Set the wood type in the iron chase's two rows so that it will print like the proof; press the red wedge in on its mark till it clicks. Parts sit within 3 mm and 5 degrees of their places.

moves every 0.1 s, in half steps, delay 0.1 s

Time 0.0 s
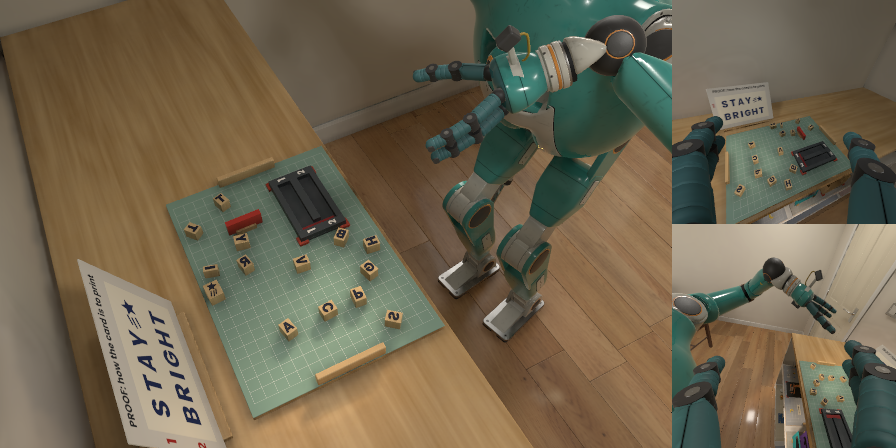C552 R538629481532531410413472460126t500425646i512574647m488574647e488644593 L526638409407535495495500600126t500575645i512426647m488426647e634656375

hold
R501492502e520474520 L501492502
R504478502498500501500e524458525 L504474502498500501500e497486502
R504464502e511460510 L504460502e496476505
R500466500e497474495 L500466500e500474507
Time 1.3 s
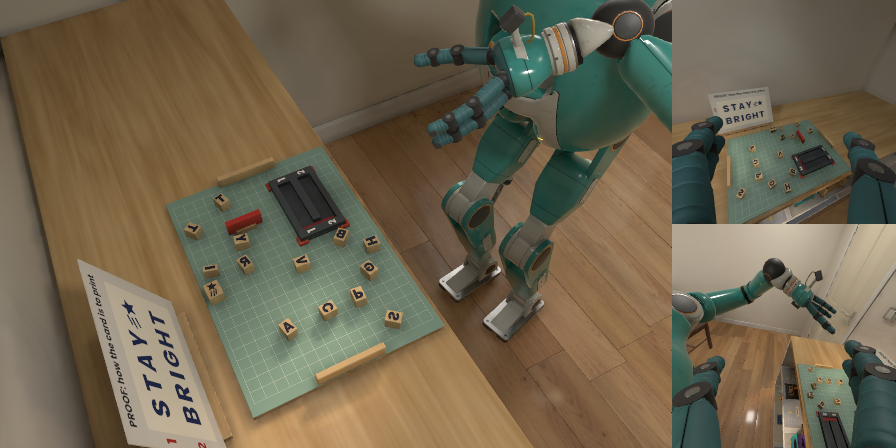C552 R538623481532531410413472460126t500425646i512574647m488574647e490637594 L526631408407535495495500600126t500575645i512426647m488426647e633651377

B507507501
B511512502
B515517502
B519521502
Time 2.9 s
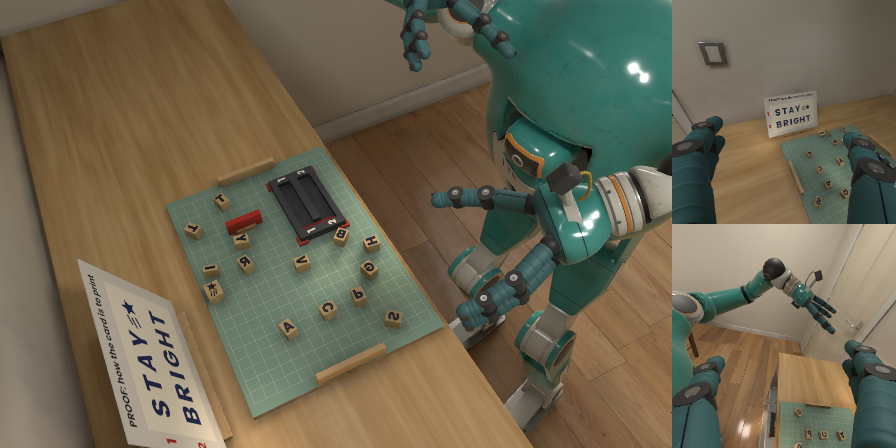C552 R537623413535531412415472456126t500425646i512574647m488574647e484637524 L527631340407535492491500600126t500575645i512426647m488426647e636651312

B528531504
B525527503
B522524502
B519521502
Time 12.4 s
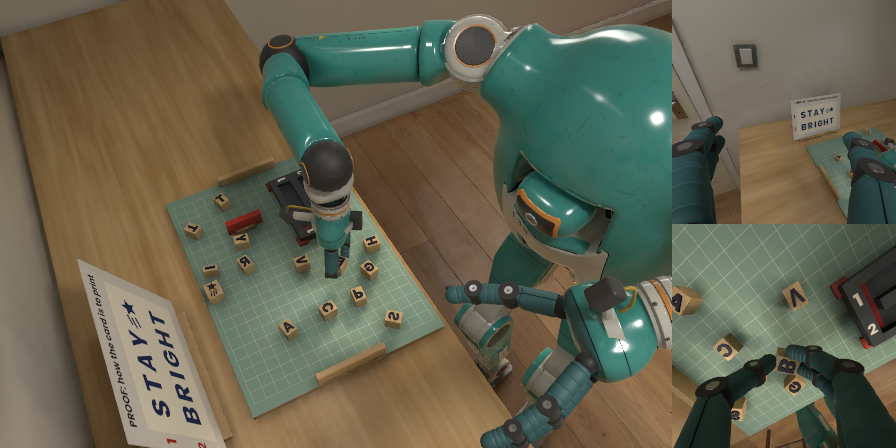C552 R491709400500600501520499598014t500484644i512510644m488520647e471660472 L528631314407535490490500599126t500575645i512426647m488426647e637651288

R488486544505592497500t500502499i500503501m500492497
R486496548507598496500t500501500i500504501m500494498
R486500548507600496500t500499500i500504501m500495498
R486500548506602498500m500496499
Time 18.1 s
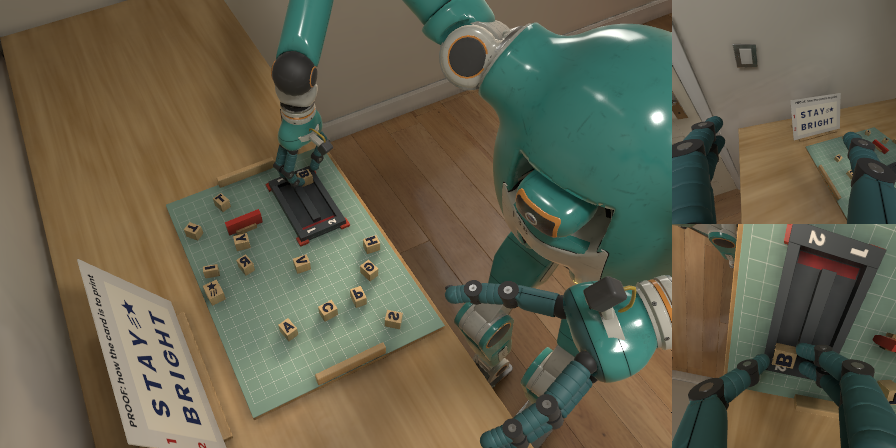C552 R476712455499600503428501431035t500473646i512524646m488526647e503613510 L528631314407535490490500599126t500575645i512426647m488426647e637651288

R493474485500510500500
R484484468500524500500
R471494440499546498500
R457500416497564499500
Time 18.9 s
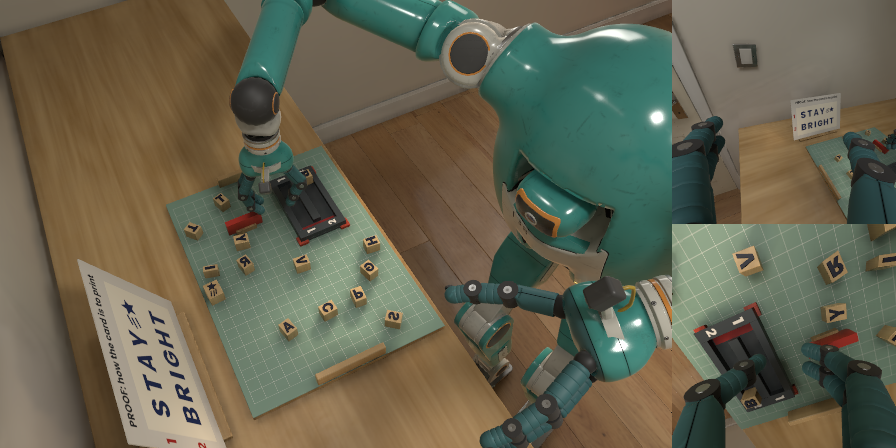C552 R460708425500600502400500503038t500472646i512527646m488528647e480646496 L528631314407535490489500599126t500575645i512426647m488426647e637651288

R451506398498578501500
R458510413498566501500
R471516440498546501500
R483518466498528501500
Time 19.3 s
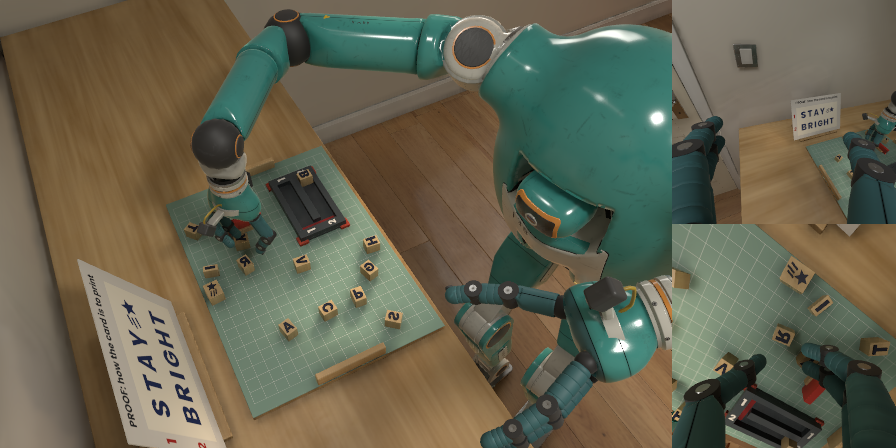C552 R451710406501600502413500550038t500472646i512527646m488528647e472658477 L528631314407535490489500599126t500575645i512426647m488426647e637651288

R491514487497514502500
R498506497
hold
hold
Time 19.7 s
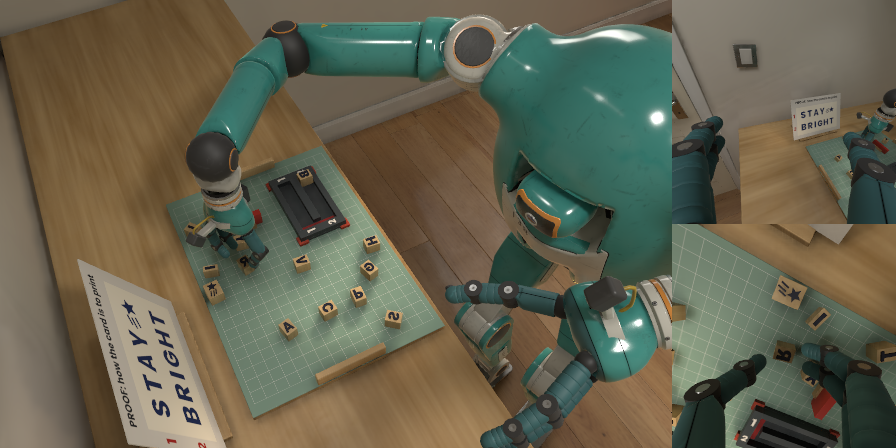C552 R450712404500600500417500555038t500472646i512527646m488528647e472659476 L528631314407535490490500599126t500575645i512426647m488426647e637651288

hold
R500512500503504501500t500505500i500496501m500494500
R499526498503506501500
R499530498502506499500t500505500i500495500m500494500
R500522500t500505500i500494500m500494500
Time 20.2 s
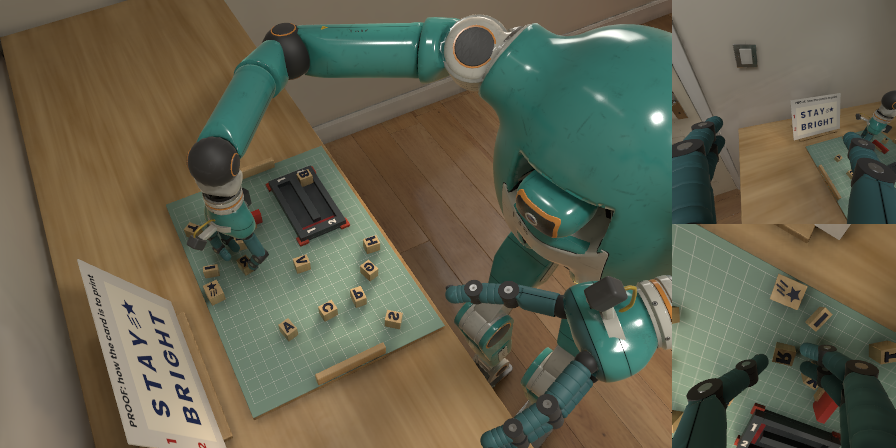C552 R450715404500600502418499557030t500476646i512524647m488523647e472661475 L528631314407535490490500599126t500575645i512426647m488426647e637651288

R503514501t500502499i500497499m500498499
R502506499t500507498i500494498m500494498
R500502500t500502499i500498499m500497499
R500498500t500508498i500494499m500493499
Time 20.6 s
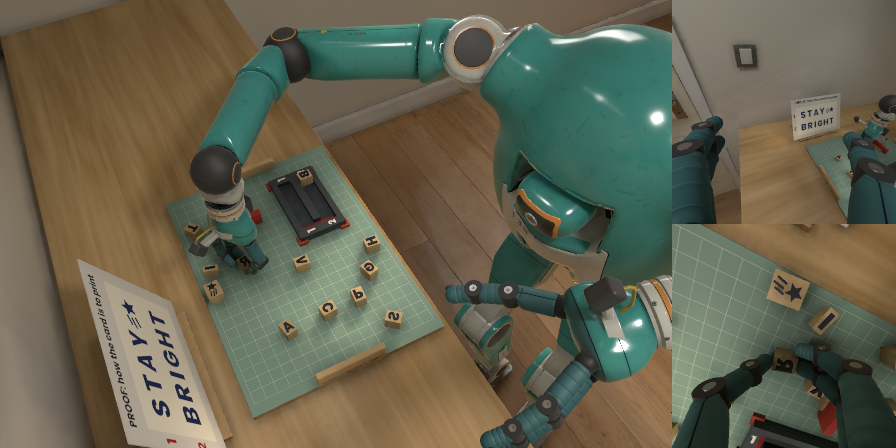C552 R450718404500600502419499558021t500481645i512518646m488519646e472662475 L528631314407535490490500599126t500575645i512426647m488426647e637651288

R500488500t500512496i500491498m500489497
R501476502500498500500t500514495i500490497m500487496
R508464512500488500500m500485495
R519458529502476499500t500509497i500499500m500488496
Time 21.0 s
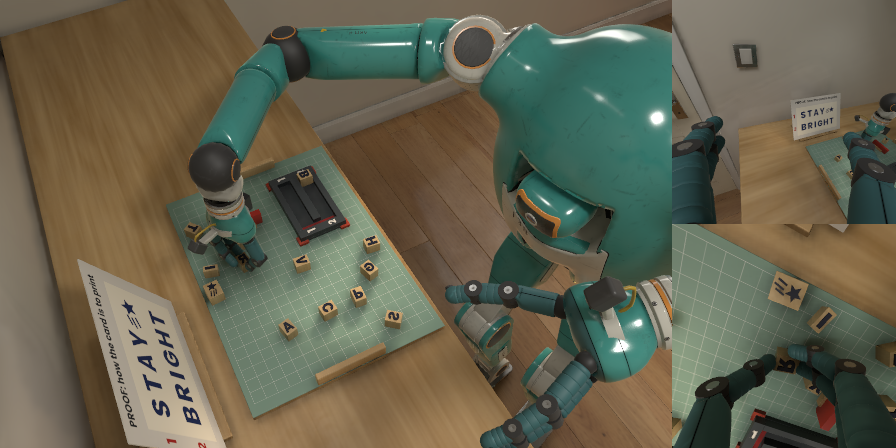C552 R451714404500600502418499557014t500484644i512510644m488520647e472659476 L528631314407535490490500599126t500575645i512426647m488426647e637651288

R532462553504454495500t500506498i500503501m500490497
R546472575506434491500t500503499i500505502m500492498
R555486588504422488500t500502500i500505502m500493498
R561494594503416486500t500501500m500494498
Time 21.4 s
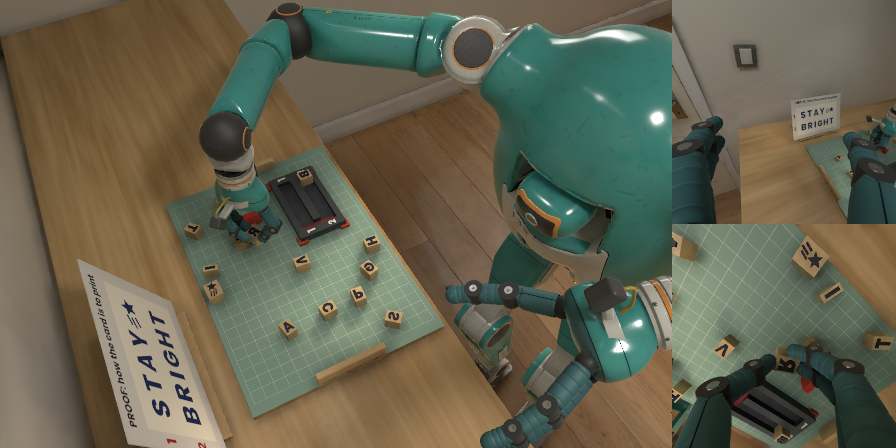C552 R459707417503600505402502521016t500483645i512513645m488520647e476651490 L528631314407535490490500599126t500575645i512426647m488426647e637651288

R562500596500414486500t500501500
R561500594499416484500t500501500i500502501m500495499
R554500587499422484500t500501500m500496499
R545502573498434487500t500501500i500502500
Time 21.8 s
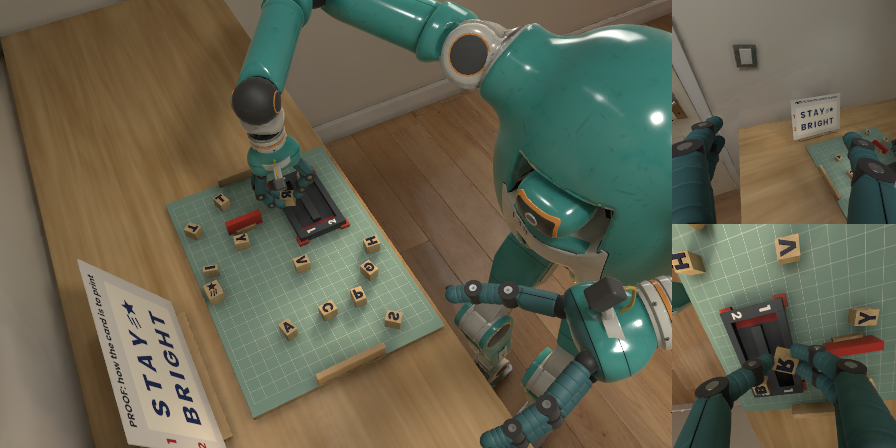C552 R473707438510599509410513459019t500481646i512515646m488519647e488634505 L528631314407535490490500599126t500575645i512426647m488426647e637651288

R534510552498452489500m500497499
R520516530500472493500t500501499
R507522515499488496500
R501524504
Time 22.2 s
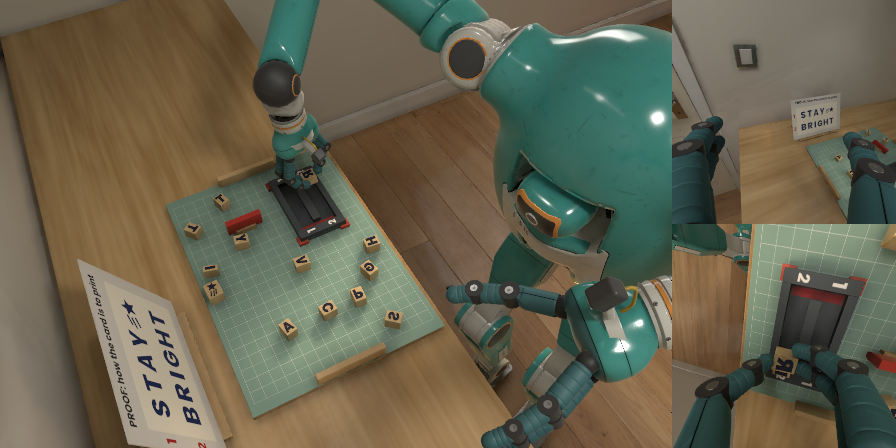C552 R479709448514598512428518433021t500480646i512517646m488519647e493625508 L528631314407535490490500599126t500575645i512426647m488426647e637651288

R500514500t500504499i500499500m500495499
Rt500507498i500496499m500493498
Rt500509497i500495498m500492497
Rt500507498i500496499
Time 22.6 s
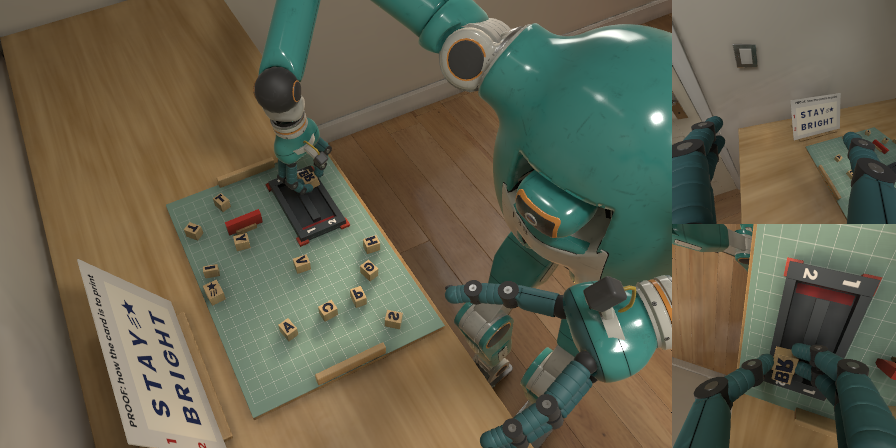C552 R479712448514598512428518433018t500481645i512515646m488519647e493626508 L528631314407535490490500599126t500575645i512426647m488426647e637651288

Rt500505499i500499500m500493498
Rt500503500i500501501m500494499
Rt500502500i500502501m500495499
Rt500501500i500503501
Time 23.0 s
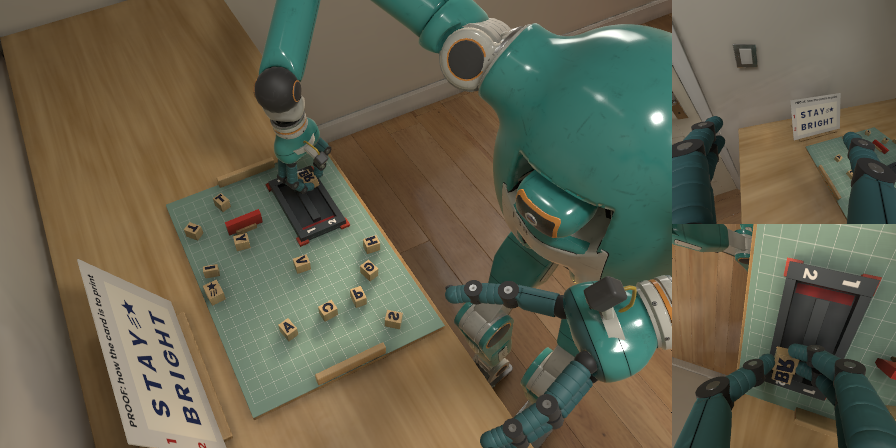C552 R479712448514598512428518433018t500482646i512513645m488519647e493626508 L528631314407535490490500599126t500575645i512426647m488426647e637651288

R500502500t500501499m500496499
R498506504500498500500t500501499i500503500
R497510507497496499500i500502500
R496510505m500497499
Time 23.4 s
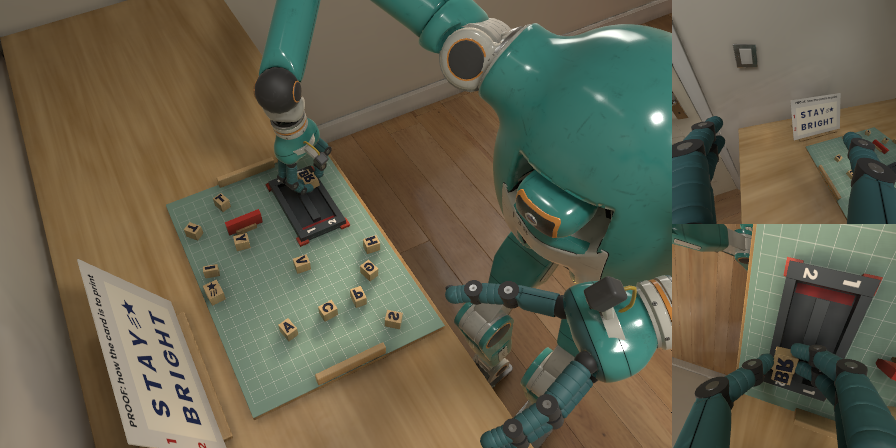C552 R479713449514598511429518432020t500480646i512516646m488519647e493626508 L528631314407535490490500599126t500575645i512426647m488426647e637651288

R496506501500498500500m500496499
R496504498t500503499i500499500m500495498
R496502498498500504500t500504499i500498500
R500502500495500510500
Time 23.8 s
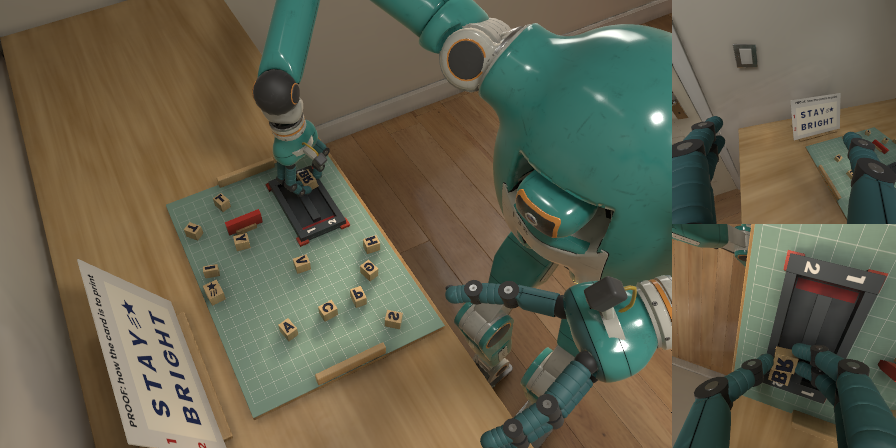C552 R478714449514598511430518431020t500480645i512516646m488518647e493626508 L528631314407535490490500599126t500575645i512426647m488426647e637651288

R503502505492500517500
R503504505490500518500e526464507
R503506505491500515500m500496499
R501506504495500510500t500502499i500501500
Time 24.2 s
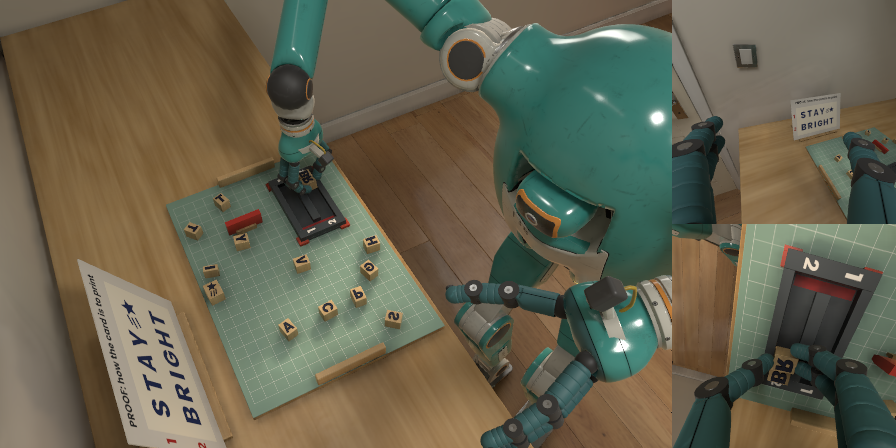C552 R478715450502600505428505430019t500481645i512515646m488518647e498619509 L528631314407535490490500599126t500575645i512426647m488426647e637651288

R499504506m500497499
R499504503498500501500i500502500
Ri500501500m500496499
Rt500505499i500498500m500494499
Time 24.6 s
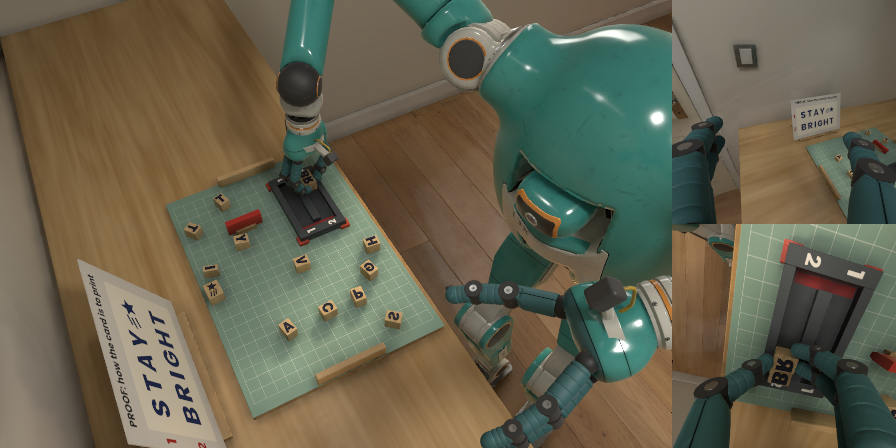C552 R478716450499600503428501430020t500481645i512516646m488519647e499617509 L528631314407535490490500599126t500575645i512426647m488426647e637651288

R500502500t500507498i500496499m500493498
Rm500492498
Rt500505498i500499499m500494498
Rt500503499i500501500m500496499
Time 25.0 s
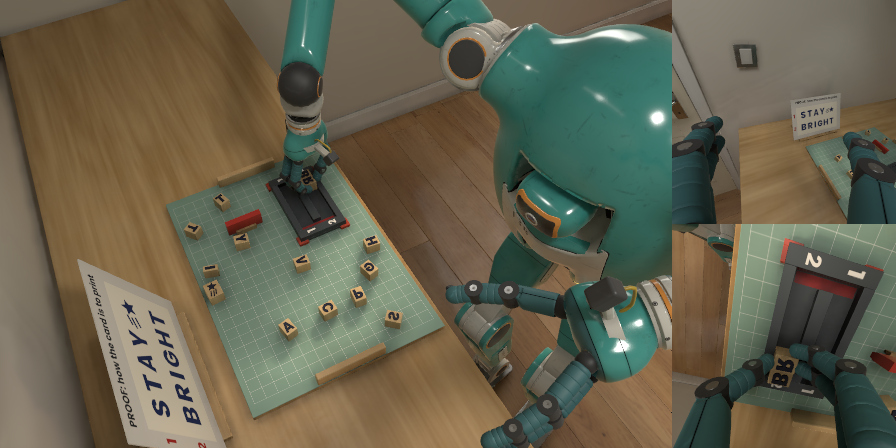C552 R478716450499600503428501430017t500481645i512513645m488519647e499617509 L528631314407535490490500599126t500575645i512426647m488426647e637651288

Rt500501500m500498500
Rt500499500m500501500
Rt500498500i500503500m500502500
R500498500t500497500i500504500m500504500
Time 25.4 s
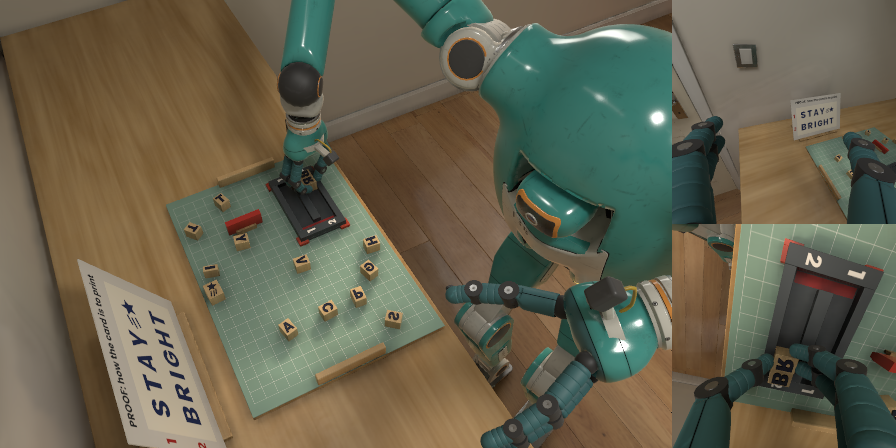C552 R479716450499600503428501430020t500480645i512515645m488520647e499617509 L528631314407535490490500599126t500575645i512426647m488426647e637651288

R500490500t500496500i500505500m500505500
R500480500t500492500i500510501m500508500
R500472500t500494500i500509501m500505500
R499468498i500507501
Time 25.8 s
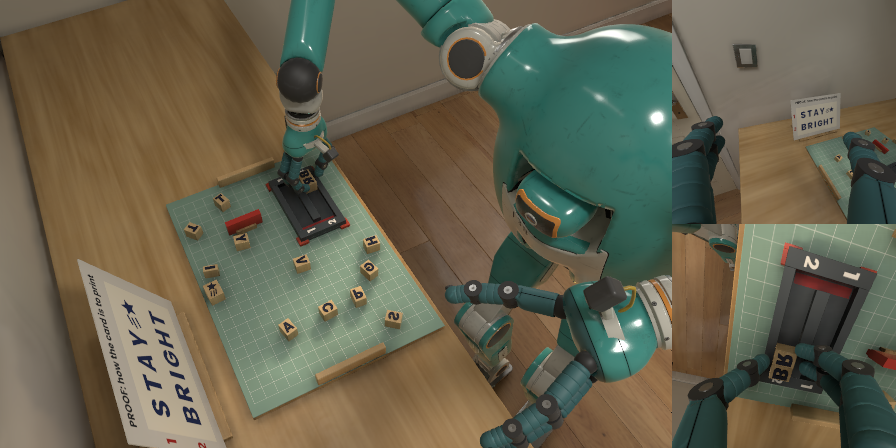C552 R478712450499600503428501430035t500473645i512523646m488526647e501615509 L528631314407535490490500599126t500575645i512426647m488426647e637651288

R491474489500502500500
R479484475500504500500
R461494451500510500500
R444498432500514500500
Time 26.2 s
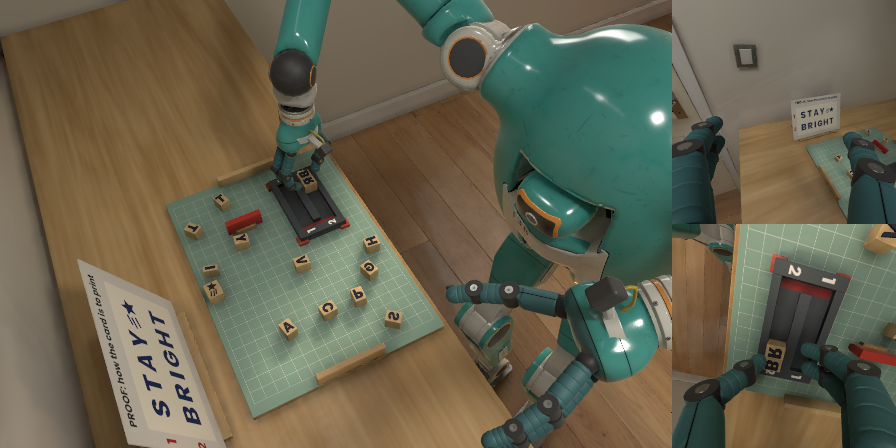C552 R474708445499600503426501433038t500472645i512526646m488527647e496621508 L528631314407535490490500599126t500575645i512426647m488426647e637651288

R432500420499516498500
R427500414497518499500
R426502412498518501500e437608424
R427500414498516501500e447580408
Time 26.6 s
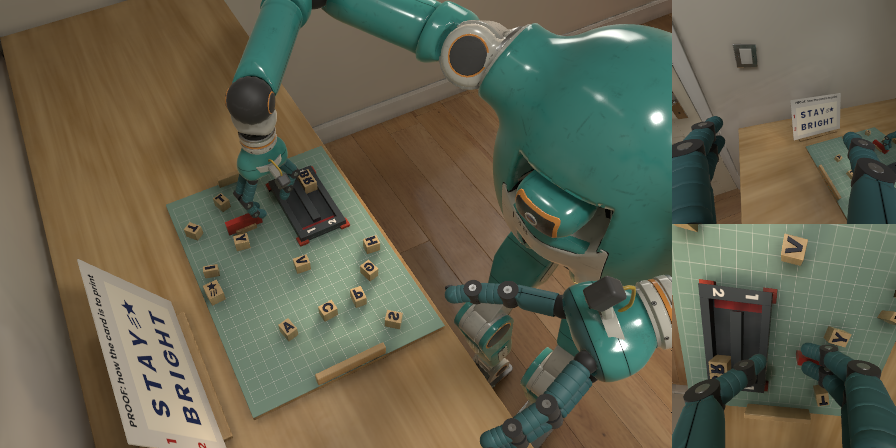C552 R458708426500600502418501443038t500472645i512527646m488527647e480647497 L528631314407535490489500599126t500575645i512426647m488426647e637651288

R428500411498516501500e456562400
R427502414498518501500
R432508420501516502500
R442512433501514502500
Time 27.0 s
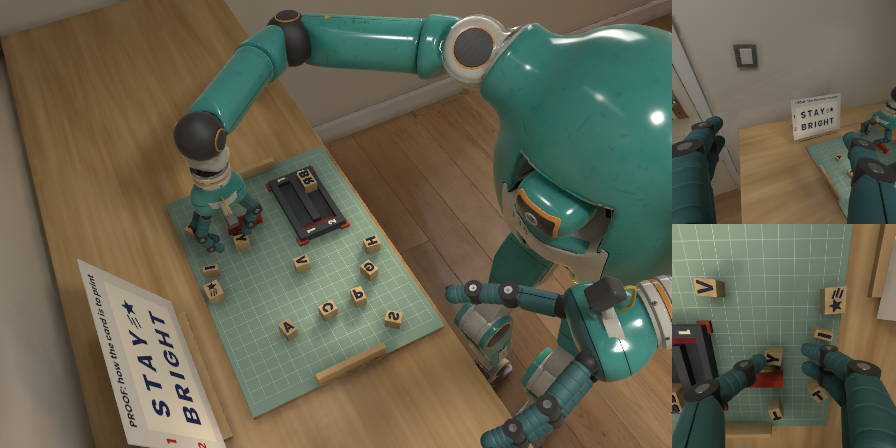C552 R442709408501600502411502454038t500472645i512527646m488527647e472659475 L528631314407535490489500599126t500575645i512426647m488426647e637651288

R459518452499510503500
R475518473
R488512489499502503500
hold
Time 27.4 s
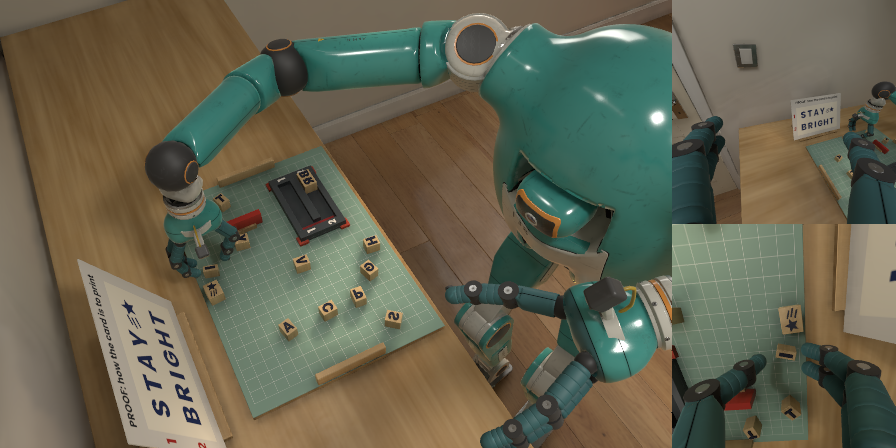C552 R436712401500600502409501458038t500472645i512527646m488527647e471661465 L528631314407535490490500599126t500575645i512426647m488426647e637651288

R500502500498500501500
hold
hold
hold
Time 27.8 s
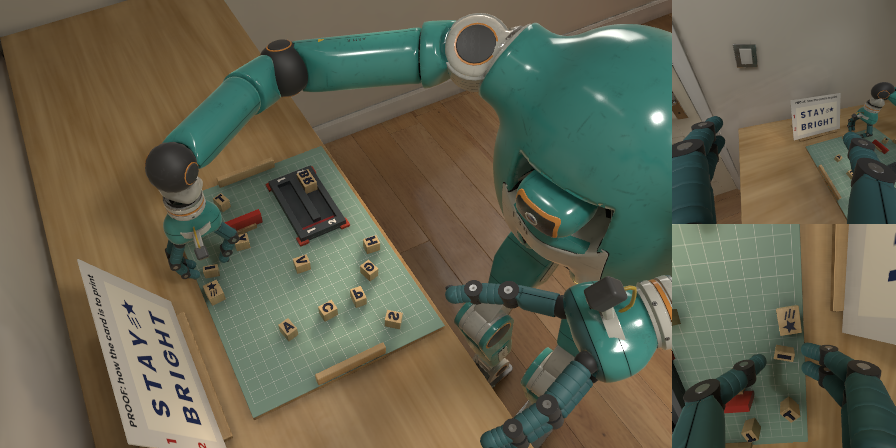C552 R436712401500600502409500458038t500472645i512527646m488527647e471662466 L528631314407535490490500599126t500575645i512426647m488426647e637651288

R500512500500496500500t500505500i500496500m500494500
R500524500500492500500
R500528500500492500500t500505500i500496500m500494500
R500524500t500505500i500496500m500495500
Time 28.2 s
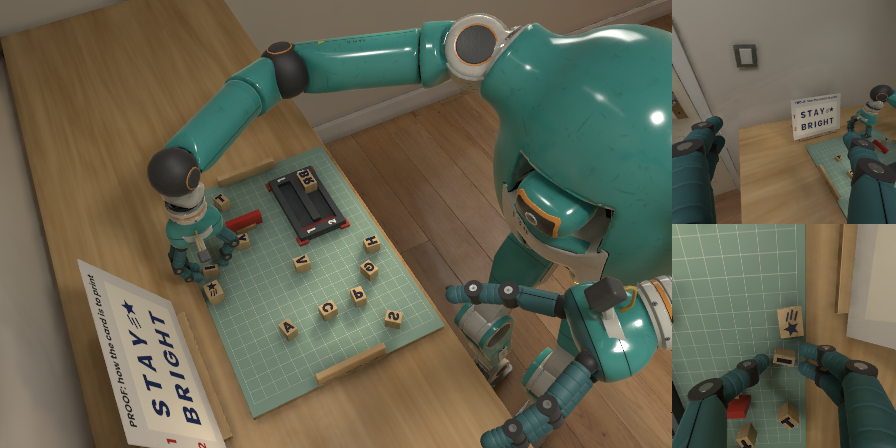C552 R436716400500600502411501454029t500477645i512523646m488522647e471663466 L528631314407535490490500599126t500575645i512426647m488426647e637651288

R500516500t500504500i500496500m500496500
Rt500503500i500496500
Rt500504499m500496499
R500498500t500510496i500494498m500491497
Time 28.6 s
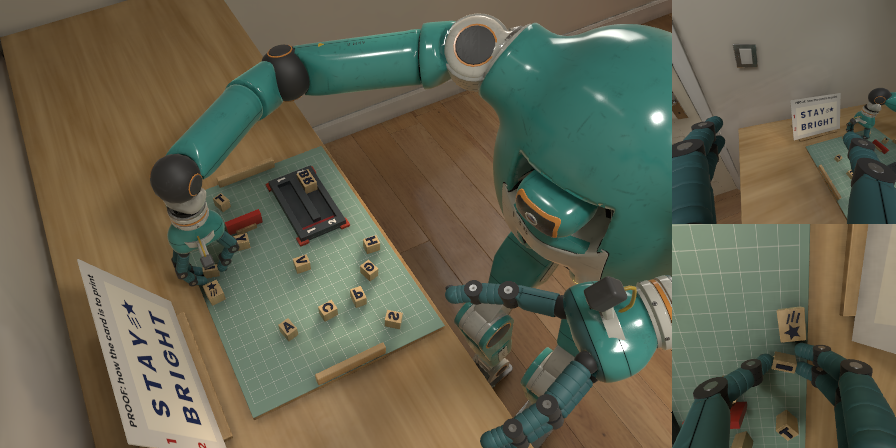C552 R436718400500600502411500454022t500480645i512519646m488519647e471664466 L528631314407535490490500599126t500575645i512426647m488426647e637651288

R500490500t500514495i500491497m500488496
R501476502t500510496i500494498m500489496
R511464510500498500500t500509497i500496499m500488496
R522456524502496499500t500506498i500501500m500489497
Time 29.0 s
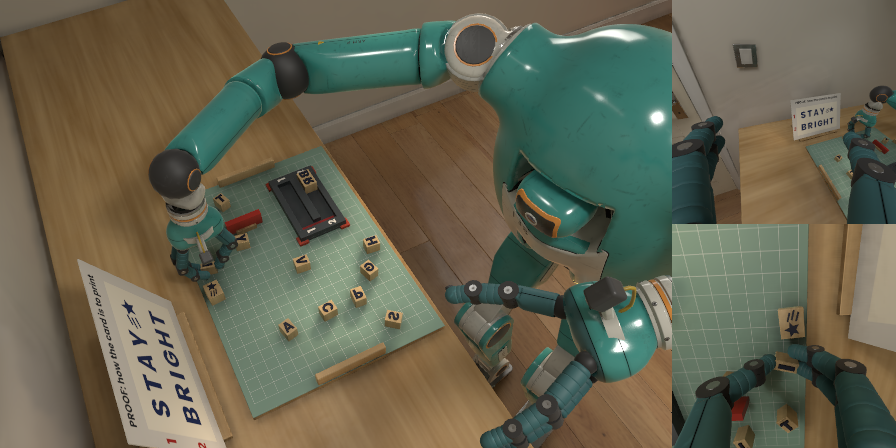C552 R437713401500600502412500453015t500483644i512512644m488520647e471662467 L528631314407535490490500599126t500575645i512426647m488426647e637651288

R542462542504492495500t500504499i500502501m500491497
R560472559505488492500t500502500i500504502m500492498e509470566
R571486568505488492500t500502500
R575496575505488492500t500501500i500503501m500493498
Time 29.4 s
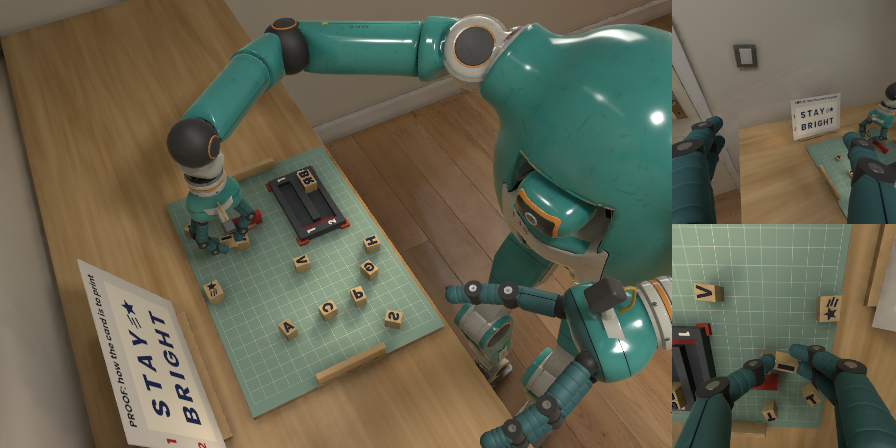C552 R449707413503600504415505447018t500482645i512515646m488519647e473656481 L528631314407535490490500599126t500575645i512426647m488426647e637651288

R579500577506486491500i500503500m500495498
R578500576505486490500t500501499
R578500576505486490500i500502500m500496499
R576500577505486490500t500502499
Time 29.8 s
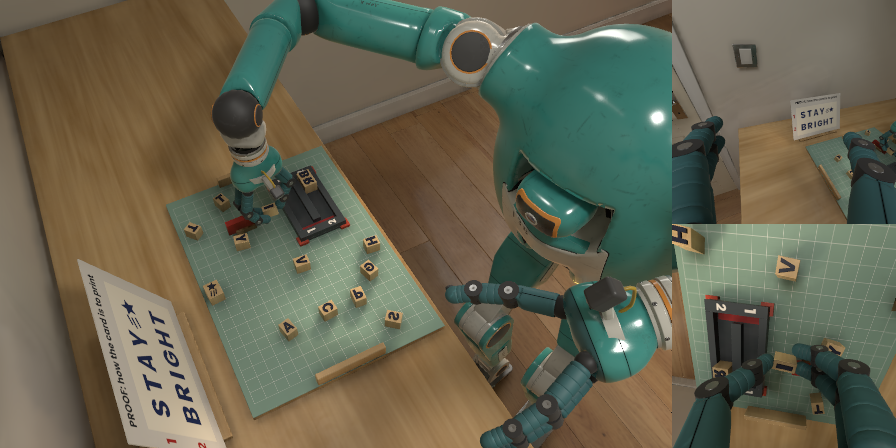C552 R466707430508599509422512439021t500480645i512517646m488518647e480647497 L528631314407535490490500599126t500575645i512426647m488426647e637651288

R569500570503486491500t500506499i500498500m500494499
R560502559503488491500t500509497i500495499m500491497
R542510539503492493500t500510497i500494499m500490497
R524518522t500507497i500497499m500491497
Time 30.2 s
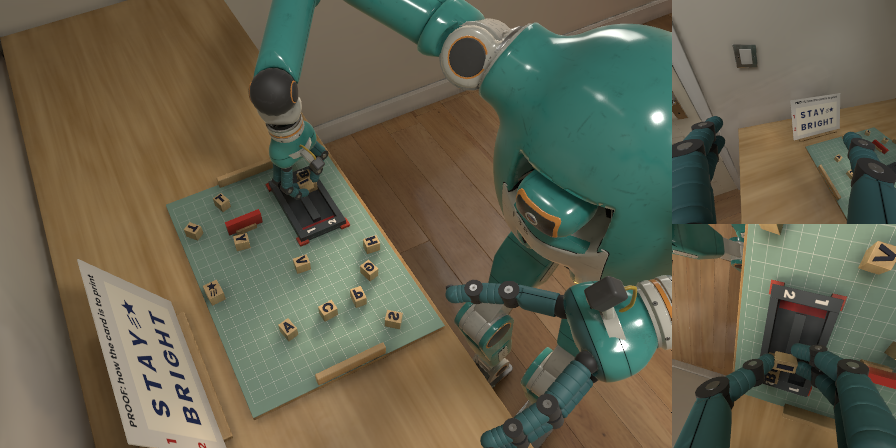C552 R480708443513598512428518433017t500482645i512514645m488519647e489632506 L528631314407535490490500599126t500575645i512426647m488426647e637651288

R509522511t500505499i500501500m500492498
R502522503501500497500t500503499i500503501m500493498
R498514501t500502500i500504501m500494498
Rt500501500
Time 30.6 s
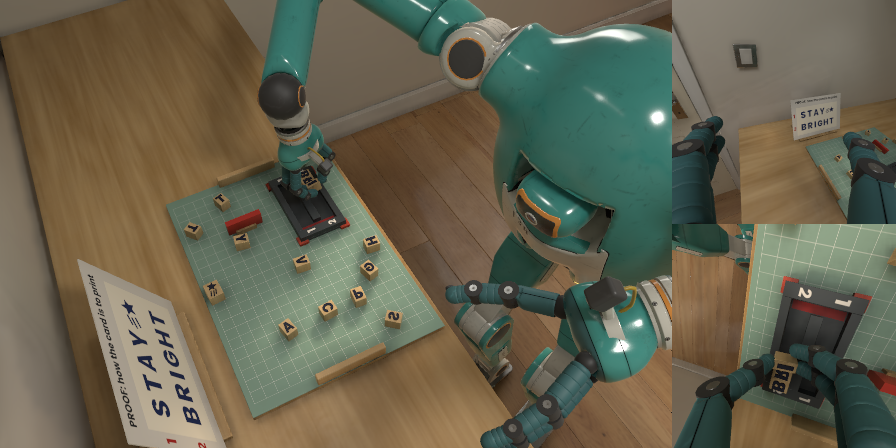C552 R481712444515598512429519433018t500482645i512515645m488519647e489632506 L528631314407535490490500599126t500575645i512426647m488426647e637651288

R500500500i500502501m500495499
Ri500502501
Rt500502499m500496499
Rt500501499
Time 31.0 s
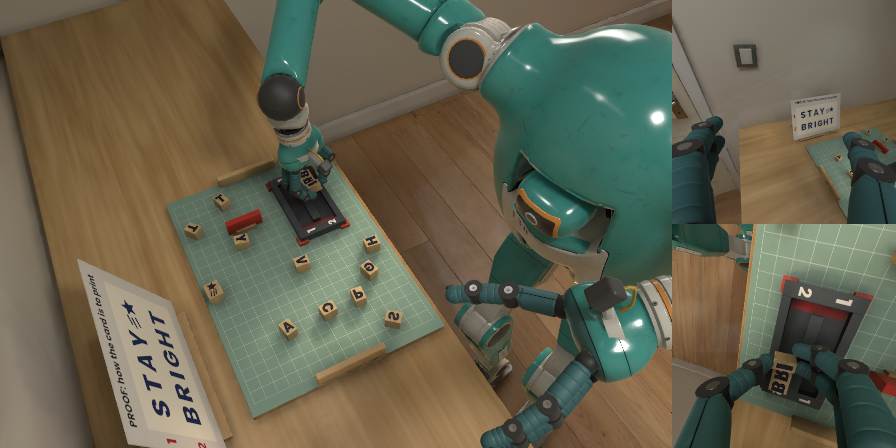C552 R481712444515598512428519433021t500481646i512518646m488519647e489632506 L528631314407535490490500599126t500575645i512426647m488426647e637651288

hold
Ri500501500
Rt500503500
R498506504498500501500t500504499i500499500m500495499
R497510507t500505498i500498499
